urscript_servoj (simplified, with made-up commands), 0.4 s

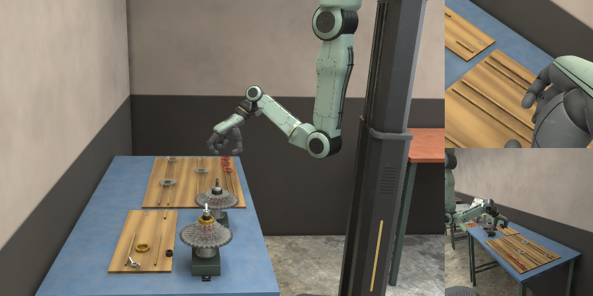R joints 38 -6 123 34 -97 -40, 435 -114 157, -2 14 -99, 97 26 1, 31, tips 21 21 131, 22 91 132, 7 53 89, -13 48 79. Torso joints 752. Base. Camera 298 1452 678, 9 -95 -30, -99 -10 2
servoj([0.6719, -0.1051, 2.1503, 0.5987, -1.6864, -0.7067])
rq_move(186)
set_thumb([0.021, 0.021, 0.131])
set_index([0.022, 0.091, 0.132])
set_middle([0.007, 0.053, 0.089])
set_ring([-0.013, 0.048, 0.079])
set_torso([0.752])
set_base([0.000, 0.000, 0.0000])

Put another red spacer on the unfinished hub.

servoj([0.8640, 0.0217, 1.9034, 0.6537, -1.6866, -0.8513])
set_thumb([0.022, 0.021, 0.131])
set_ring([-0.013, 0.049, 0.079])
